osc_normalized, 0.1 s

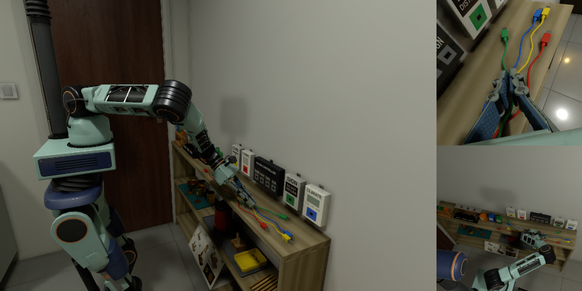R 566 -224 33, 46 -59 -66, -79 -62 1, 3. Base. Camera 113 -924 501, 39 88 -28, 91 -41 0

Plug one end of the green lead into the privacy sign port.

[-0.014, 0.009, -0.006, 0.001, -0.006, 0.006, 1.00, 0.000, 0.000, 0.000]
